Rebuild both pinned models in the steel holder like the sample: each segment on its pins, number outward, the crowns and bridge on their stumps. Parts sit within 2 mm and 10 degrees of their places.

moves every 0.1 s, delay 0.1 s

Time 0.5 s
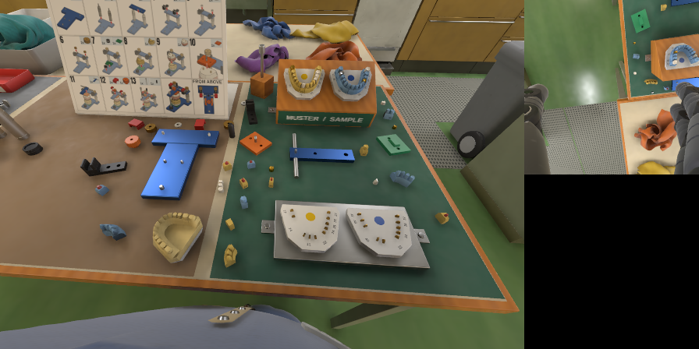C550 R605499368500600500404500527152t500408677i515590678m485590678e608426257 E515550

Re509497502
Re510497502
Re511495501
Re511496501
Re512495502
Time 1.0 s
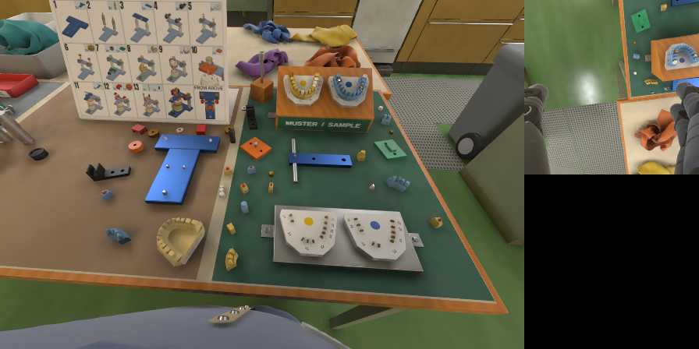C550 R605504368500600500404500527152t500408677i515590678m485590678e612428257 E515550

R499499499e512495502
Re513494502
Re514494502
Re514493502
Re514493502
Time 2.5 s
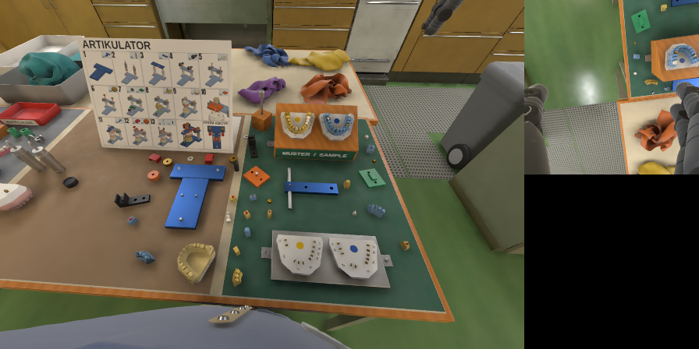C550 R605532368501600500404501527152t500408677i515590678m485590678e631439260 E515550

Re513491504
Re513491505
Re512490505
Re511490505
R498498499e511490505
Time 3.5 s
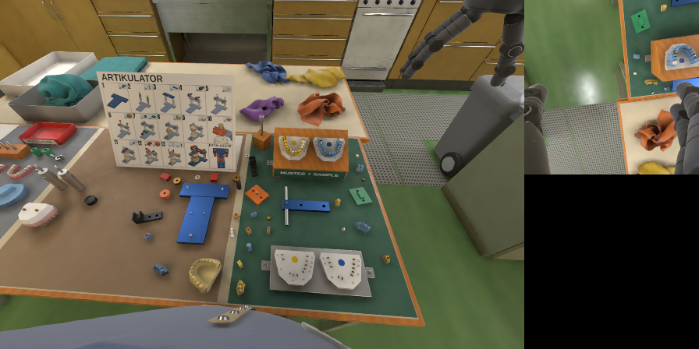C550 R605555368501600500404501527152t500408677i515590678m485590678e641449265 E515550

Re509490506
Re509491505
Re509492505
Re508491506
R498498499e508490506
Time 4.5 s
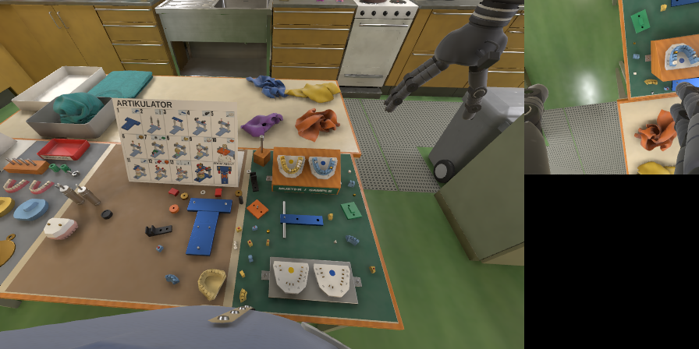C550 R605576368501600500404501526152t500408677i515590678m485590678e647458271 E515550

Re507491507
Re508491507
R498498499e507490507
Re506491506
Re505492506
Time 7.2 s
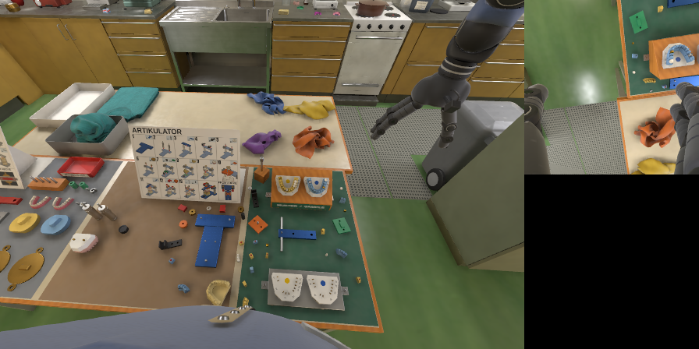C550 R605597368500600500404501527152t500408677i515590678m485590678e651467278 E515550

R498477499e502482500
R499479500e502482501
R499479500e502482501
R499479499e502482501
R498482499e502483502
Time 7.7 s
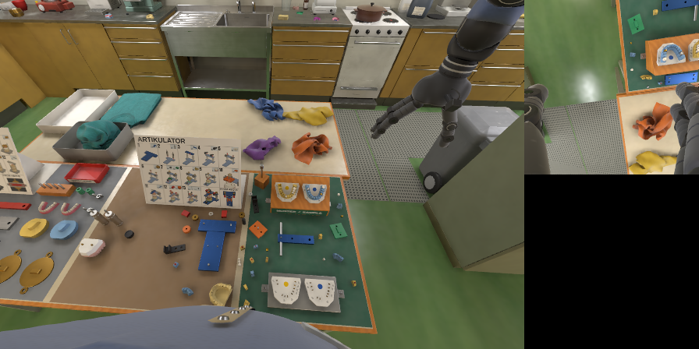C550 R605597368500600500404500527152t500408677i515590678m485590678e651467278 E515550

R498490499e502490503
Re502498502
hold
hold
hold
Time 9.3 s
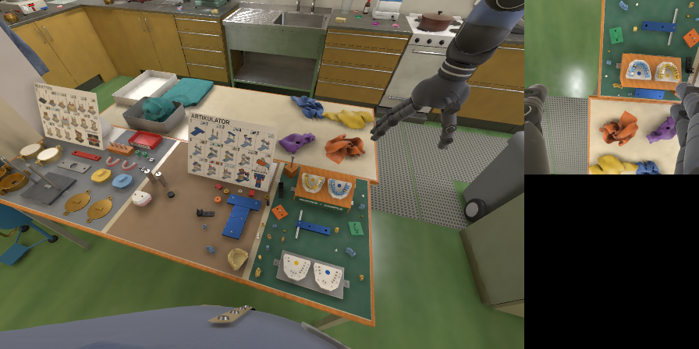C550 R605598368500600500404501527152t500408677i515590678m485590678e651468279 E515550

B448462578
B448462577
B449463575
B452466571
B456469565
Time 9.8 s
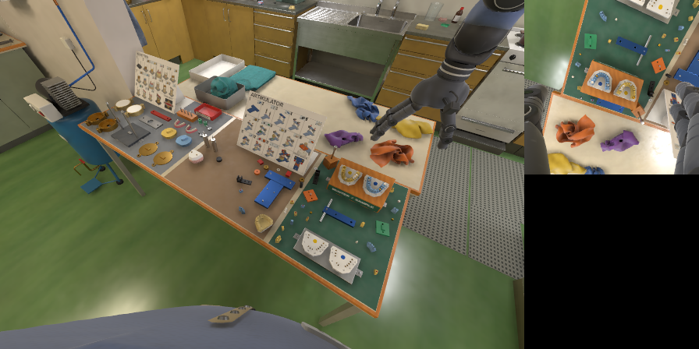C550 R605598368501600500404501527152t500408677i515590678m485590678e651468281 E515550

B460472558
B466476549
B473481540
B480486530
B487492518
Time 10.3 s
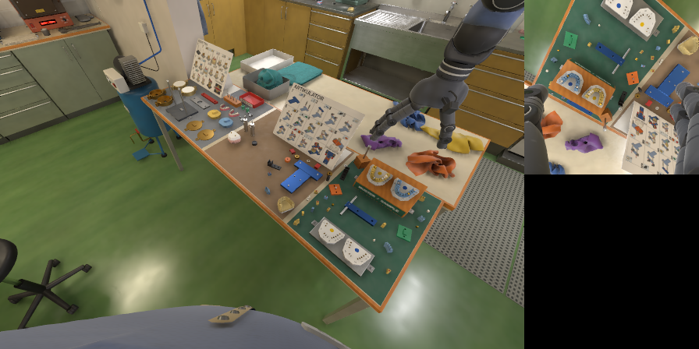C550 R605598369501600500404501527152t500408677i515590678m485590678e651468281 E515550

hold
hold
hold
R499498498
hold
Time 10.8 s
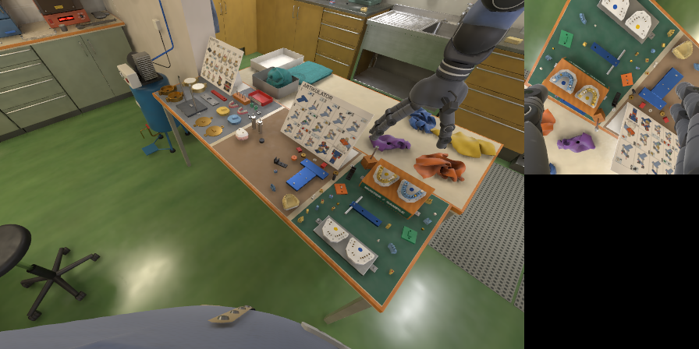C550 R605599368501600500404501527152t500408677i515590678m485590678e651468279 E515550

hold
hold
hold
hold
hold
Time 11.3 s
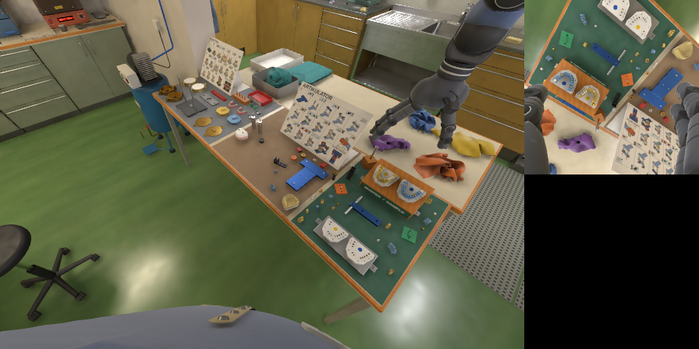C550 R605598368501600500404501527152t500408677i515590678m485590678e651468279 E515550

hold
hold
hold
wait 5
E490501
E465502
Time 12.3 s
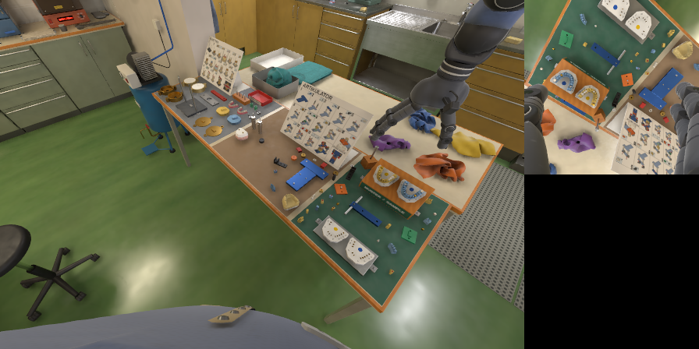C550 R603598369501600500404501526152t500408677i515590678m485590678e651468280 E515550

E432504
E404505
E391506
E399506
E426504
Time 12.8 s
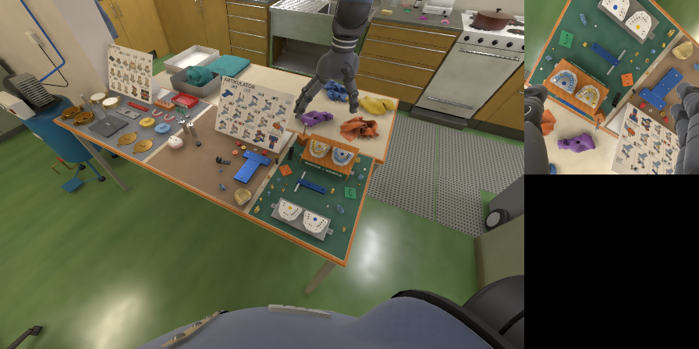C552 R531598402501600500402501481152t500408677i515590678m485590678e613467343 E488552

hold
hold
hold
hold
hold
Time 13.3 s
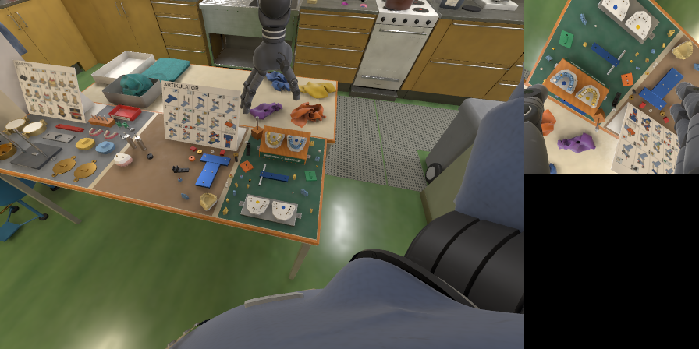C552 R506598404501600500406501467152t500408677i515590678m485590678e596467358 E480552

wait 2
R497498497500492500500e505513507
R495498495499482500500e509524514
R493499493499471499500e508531519
R490499492499463498500e498521516
R488499491499459498500e486503508
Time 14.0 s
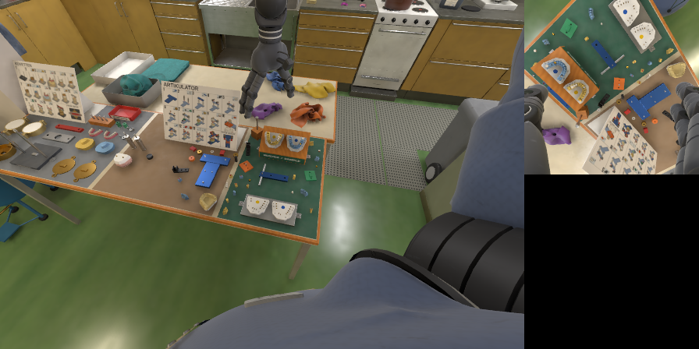C552 R503598402502600499427501432152t500408677i515590678m485590678e597476364 E480552

R487498490499458498500e480491502
R487498490499458497500e478488500
R487498491499458497500e482498505
R487498492500457497500e487505508
R488500493500457498500e486500505
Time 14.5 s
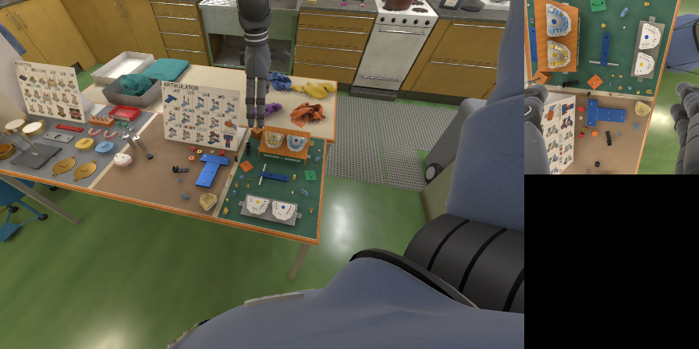C552 R497597399508600501499501400152t500408677i515590678m485590678e588473366 E480552

R487500493501458498500e483492500
R485500491501458497500e482490498
R485505490502457498500e485495500
R485512491502457498500e494512510
R485522492502458499500e497521516
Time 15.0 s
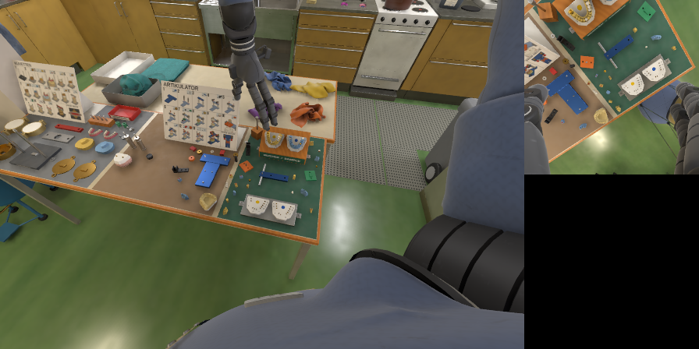C552 R490600395509599509572500431152t500408677i515590678m485590678e579471367 E480552

R485532493503458499500
R485543492503458499500
R484553490503459500500
R485560490503461501500e491535521
R487563491503464501500e491537521
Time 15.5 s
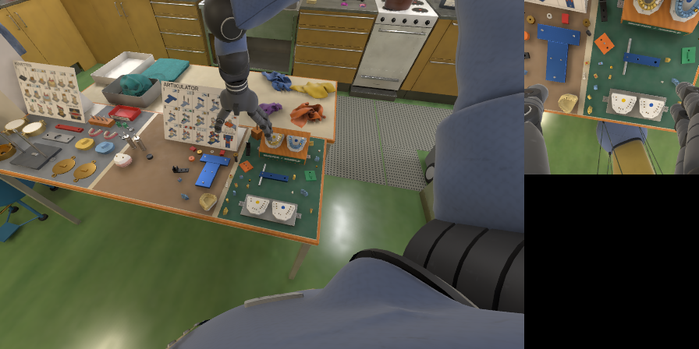C552 R481626392500598517600499502152t500408677i515590678m485590678e572484376 E480552

R488563491503467502500e492541521
R489559491502470502500
R492546493502477502500e506546518
R495531495502485502500e513543514
R498515497501493502500e512527507
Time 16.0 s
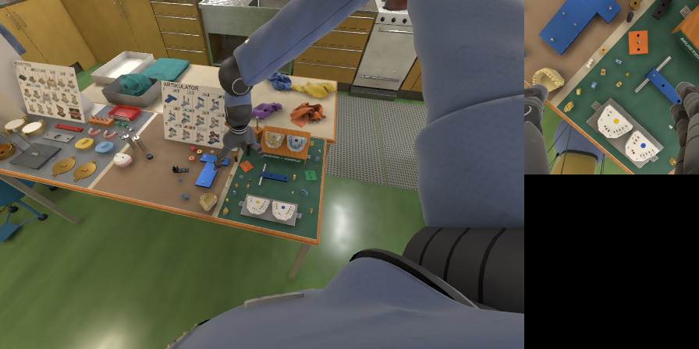C552 R476654388491598518587499550152t500408677i515590678m485590678e570505386 E480552

R499503498500498501500e508511502
hold
hold
hold
hold
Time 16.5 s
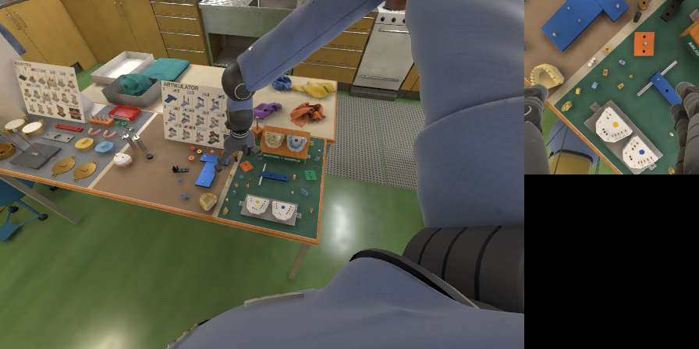C552 R476655389489598518586500552152t500408677i515590678m485590678e571507386 E480552

hold
R499498498
hold
hold
hold
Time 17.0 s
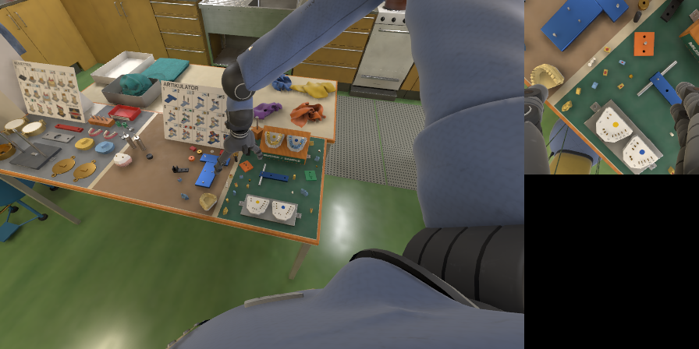C552 R476655388489598518586500552152t500408677i515590678m485590678e571507386 E480552

R494496508e506511503
R488494519e507521505
R481495530e506531508
R477497535501500500500e497528508
R480498530e491513505
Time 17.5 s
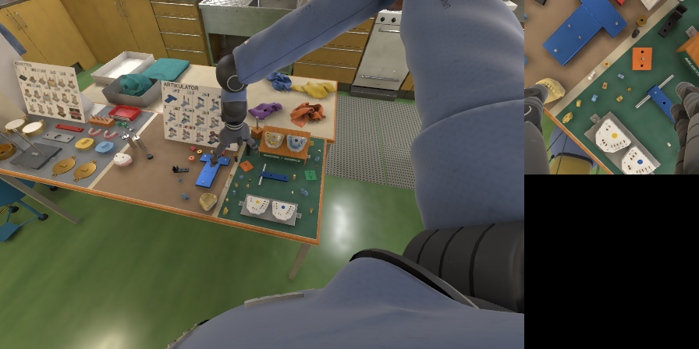C552 R468654400490598517586500552152t500408677i515590678m485590678e571517389 E480552

R486498521
R492497510
hold
hold
hold
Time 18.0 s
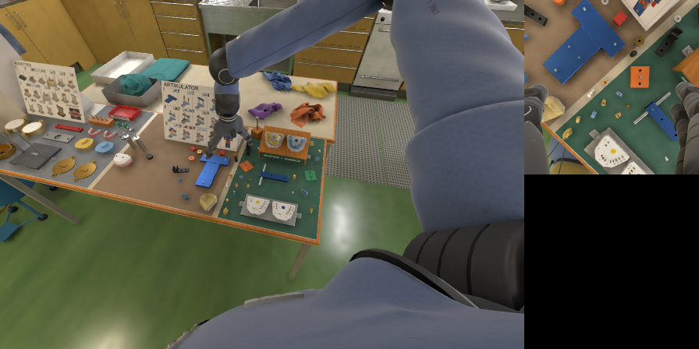C552 R465653406489598518586500552152t500408677i515590678m485590678e569517390 E480552

R510499502500508500500
R521499505499517499500
R534499509497526499500
R544499512497534499500e525506497
R550499513497539499500e530504495
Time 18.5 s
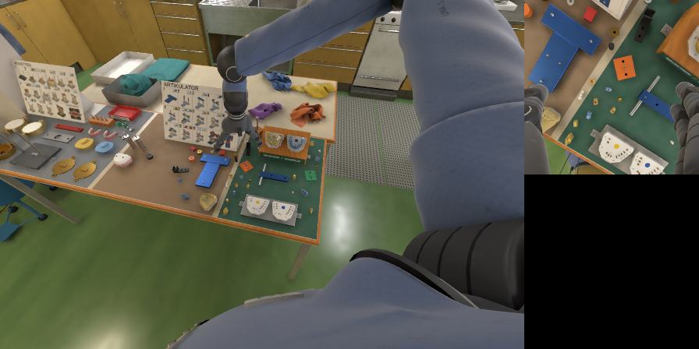C552 R480654411497598517599500516152t500408677i515590678m485590678e578519388 E480552

R551498513496540499500e532505494
R551498513496540500500e533508493
R551499513496540500500
R551499513496541501500
R551499513497541501500
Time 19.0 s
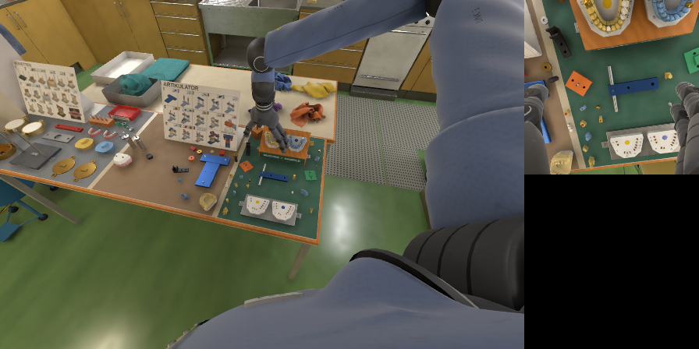C552 R508653418505599509582501442152t500408677i515590678m485590678e598523384 E480552

R551499512497540501500e538510487
R550498512498540502500e538510485
R550498511499540503500e541512482
R549499511499540503500e540513481
R547498511499538503500e536512481
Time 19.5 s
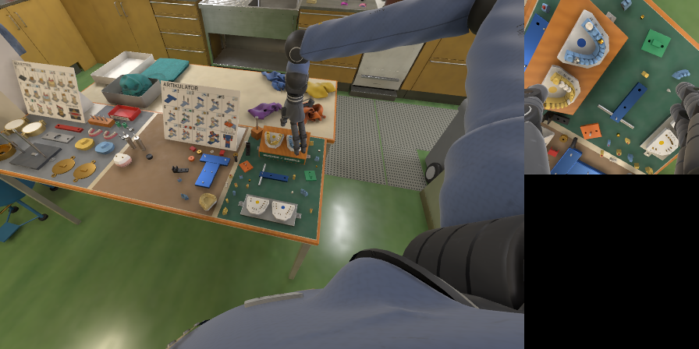C552 R535654425503600501518501402152t500408677i515590678m485590678e620528374 E480552

R542498510499534502500
R531499507500526502500
R519499504501517501500
R509499502501508500500
hold
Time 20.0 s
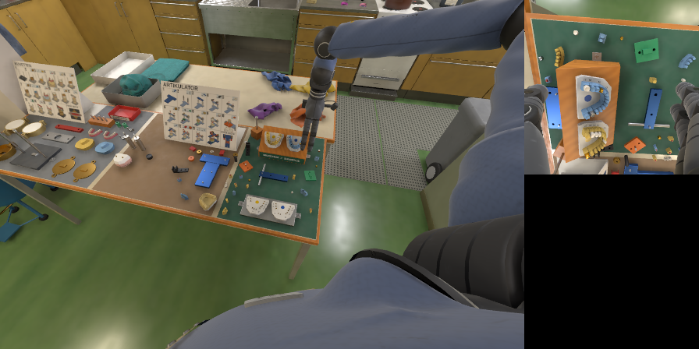C552 R550654429500600500476500403152t500408677i515590678m485590678e631532367 E480552

hold
hold
hold
hold
R499497498
hold
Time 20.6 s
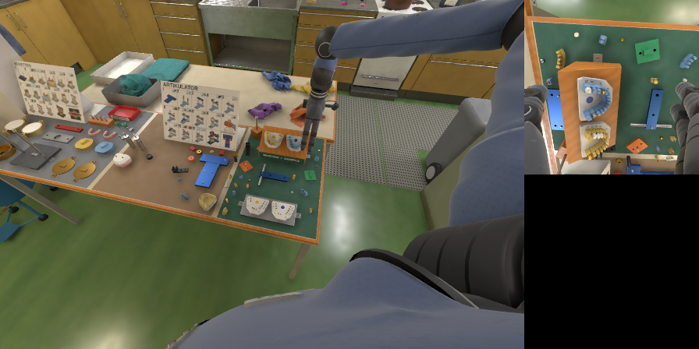C552 R550653429500600501476501403152t500408677i515590678m485590678e632532367 E480552

hold
hold
R506499499498498498500t500508500i500492500m500492500
R513501500497496496500t500512500i500488500m500488500
R514504500497496495500t500511500i500489500m500489500
R513507500497496495500t500509499i500490499m500490499
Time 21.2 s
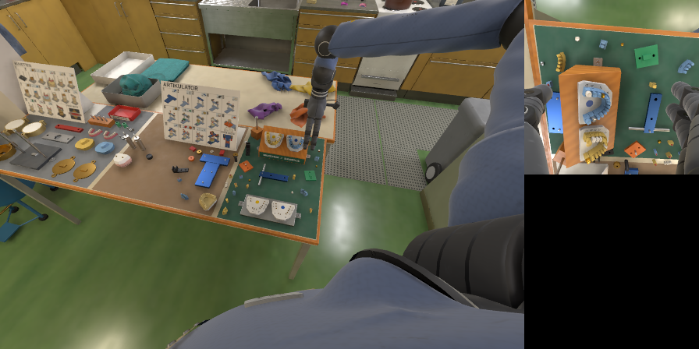C552 R554654429504600498480499402140t500418677i515580679m485580679e630532368 E480552

R511508500497496496500t500507500i500489500m500489500
R509509500498497496500t500506500i500489500m500489500
R508510500498497497500t500506500i500488500m500488500e490502507
R507510499498497497500t500507500i500489500m500489500
R506510499499498497500t500507500i500489500m500489500
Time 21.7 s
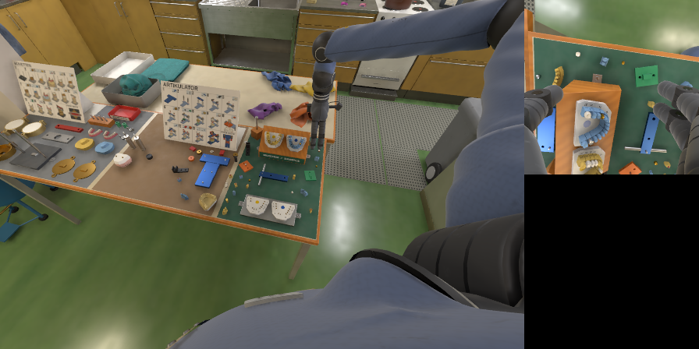C552 R560660430510599493486494401111t500429677i515563678m485563678e626533371 E480552

R505511499t500508500i500488500m500488500
R505511499500499498500t500509500i500488500m500488500
R504510499499498498500t500509499i500488494m500488494
R503509499t500509500i500488488m500488488
R503510499500499499500t500509500i500488483m500488483
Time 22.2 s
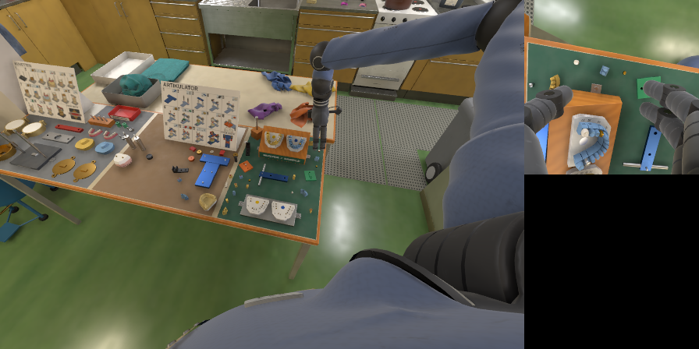C552 R563667430514599491489493401079t500442677i515544675m485544675e623535373 E480552

R503510499500499499500t500510498i500489488m500489488
R502509499500499499500t500511491i500490494m500490494
R502508499500499499500t500512486i500490498m500490498
R501508499500499499500t500512485i500494499m500494499
R501508499t500511491i500495500m500495500
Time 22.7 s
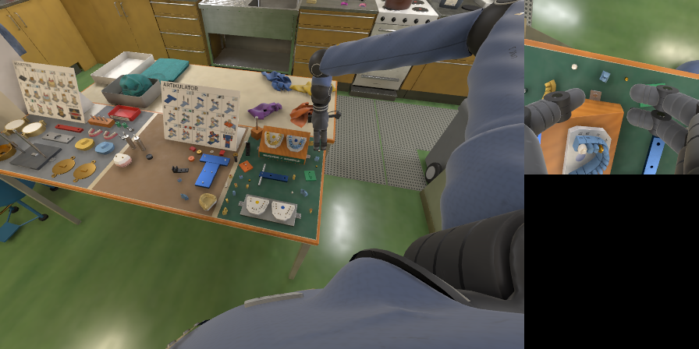C552 R565673430516598491490492401043t500461665i515526660m485526660e622538374 E480552

R501508499500500499500t500508496
R502508499t500506499
R501508499500499499500t500505500e494504504
R501507498t500506500e493502504
R501507498t500504499i500499499m500499499e495505503
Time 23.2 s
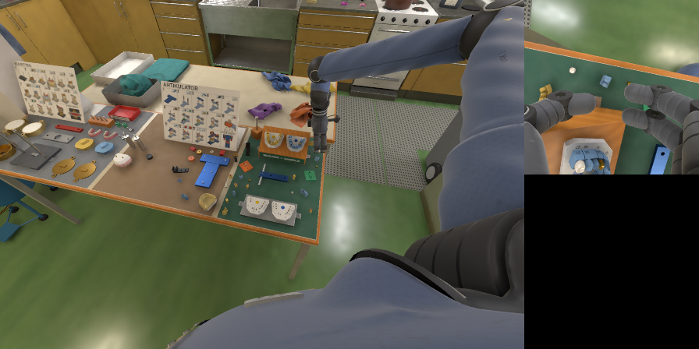C552 R565678431518598490491492401028t500473659i515523660m485523660e619540376 E480552

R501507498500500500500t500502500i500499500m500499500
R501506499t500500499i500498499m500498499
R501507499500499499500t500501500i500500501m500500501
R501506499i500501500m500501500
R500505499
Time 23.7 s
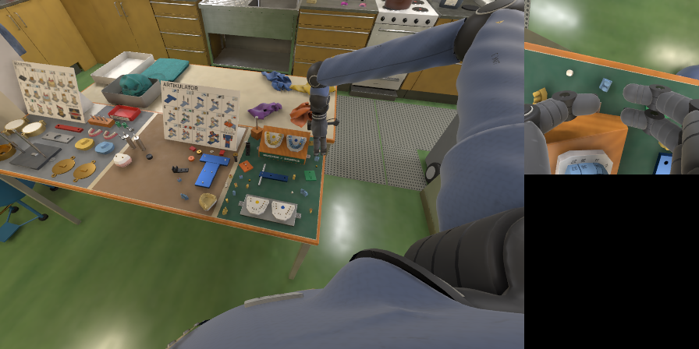C552 R566683431519598490492492401024t500476658i515522660m485522660e618542376 E480552

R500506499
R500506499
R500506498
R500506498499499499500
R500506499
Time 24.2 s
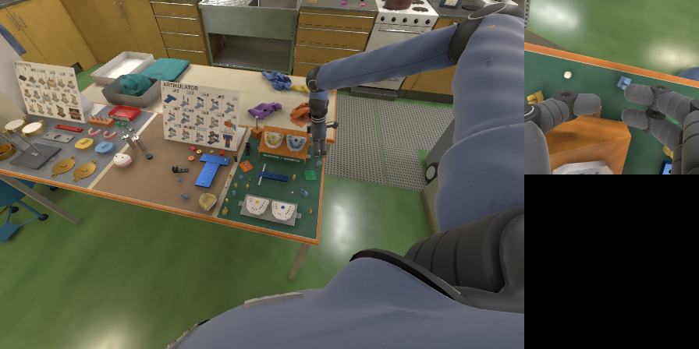C552 R567687430519598490492491401024t500476658i515523660m485523660e617544377 E480552

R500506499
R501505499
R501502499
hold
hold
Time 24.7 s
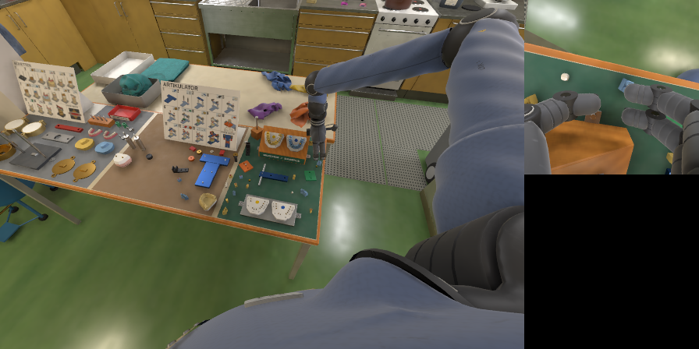C552 R567690431520597489493491401024t500476658i515523660m485523660e616546378 E480552

hold
R498490498501500501500t500497500i500503500m500503500
R496480499502500502500
R494471499502500504500i500502500m500502500
R491468499503500505500e514486491
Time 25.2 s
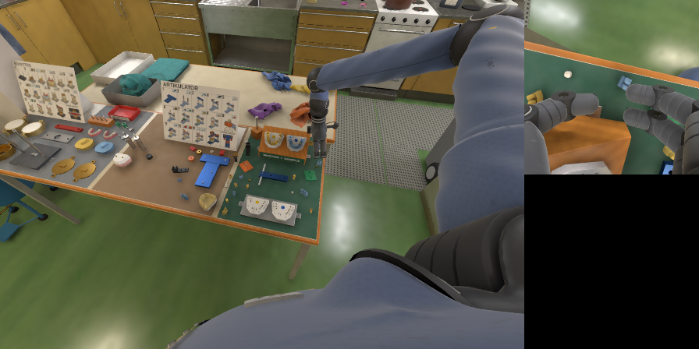C552 R566683431516598492493493401029t500474658i515525660m485525660e621543375 E480552

R488470499504500508500
R484474499505500510500
R487484499504500510500
R489494500504500508500
R494499500
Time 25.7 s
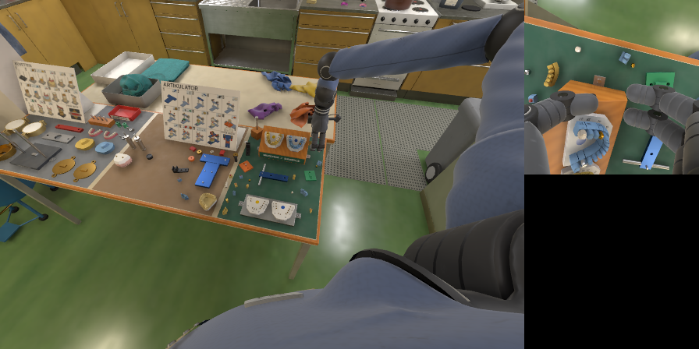C552 R559673431501600500494500400030t500473658i515525660m485525660e631539368 E480552

hold
hold
R499498498
hold
hold
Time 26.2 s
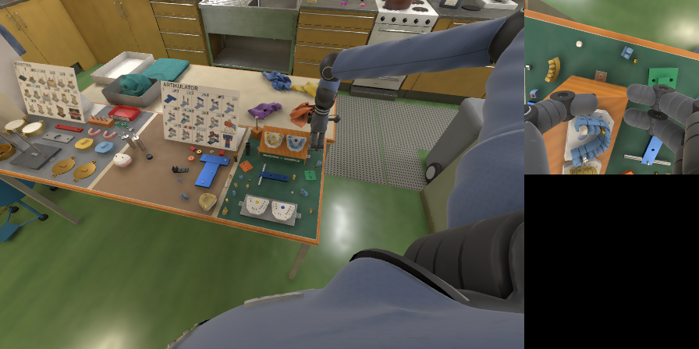C552 R558673431500600500494500400030t500473658i515525660m485525660e632539367 E480552

R508501492500497500500t500506500i500495500m500495500
R517505485500495500500
R523517482500494501500i500495500m500495500
R523528482500494500500t500500499i500499500m500499500
R516529487500495500500t500503498i500497498m500497498
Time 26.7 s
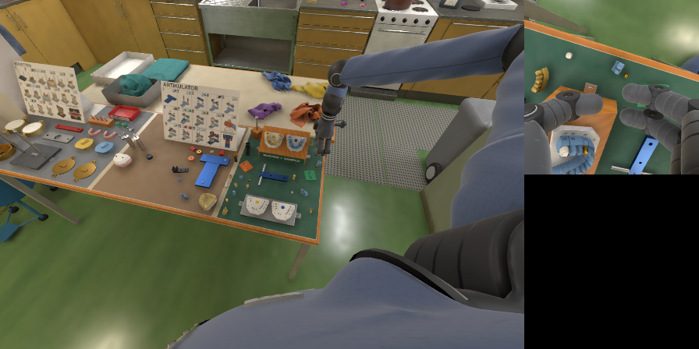C552 R567681425500600500502500400019t500479658i515520660m485520660e639543363 E480552

R508522493t500498500i500499500m500499500e506519496
R503511497t500502499i500497499m500497499e502514498
Rt500498501i500501501m500501501e501508499
R499498498t500502500i500499500m500499500
Rt500500502i500501501m500501501
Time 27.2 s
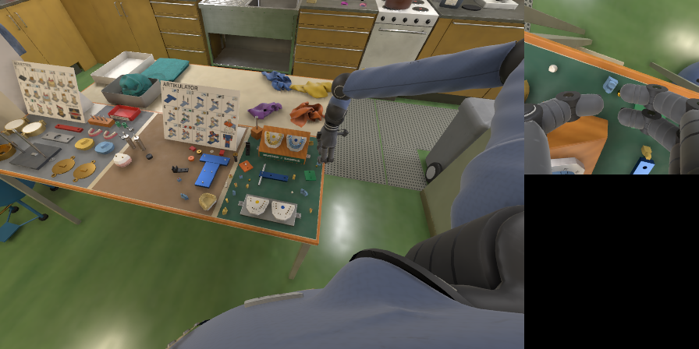C552 R569687423500600500505500400017t500479658i515519659m485519659e641548361 E480552

R500499499t500500501
R503505499
R506511499
R508515499
R507516499501499500500
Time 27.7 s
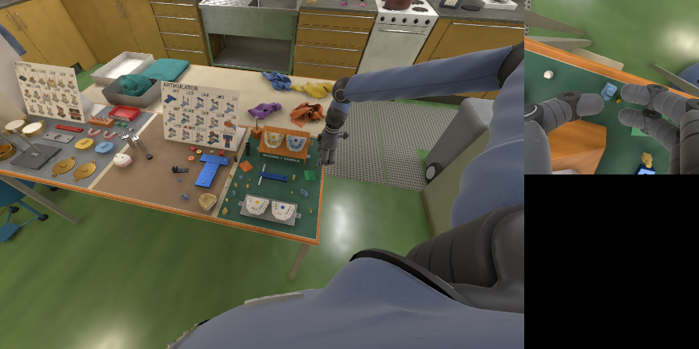C552 R572692423500600500505500400017t500479659i515519660m485519660e641551361 E480552

R504514498
R501508499
R499503499
hold
hold
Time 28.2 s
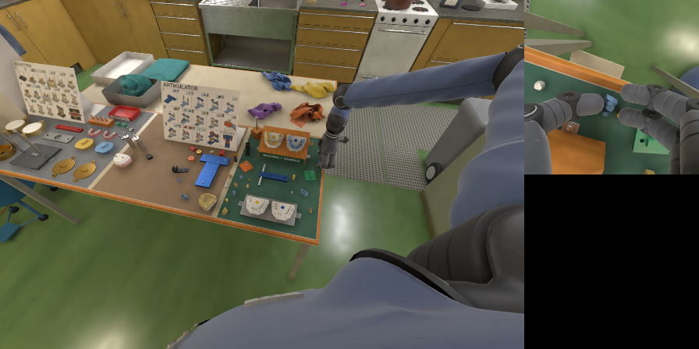C552 R573697423500600500506500400017t500479659i515519660m485519660e641553361 E480552

Rt500504500i500496500m500496500
Rt500505500i500495500m500495500
Ri500495500m500495500
Rt500504500i500495500m500495500
Rt500503500i500495500m500495500
Rt500503500i500495500m500495500
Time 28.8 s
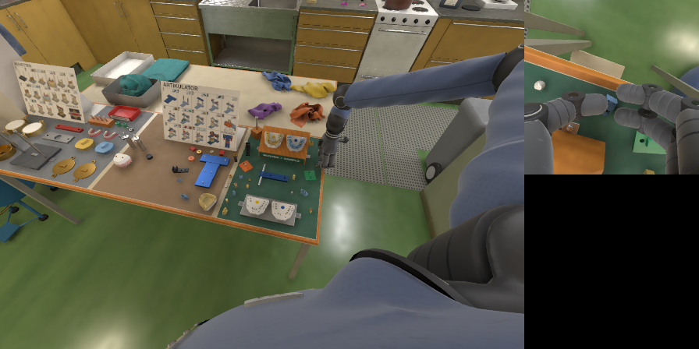C552 R573697423500600500506500400005t500485659i515513660m485513660e641553361 E480552

Rt500499500i500495500m500499500
Rt500500499i500500499m500499499
Rt500501499
Rt500502499i500501500m500498499
hold
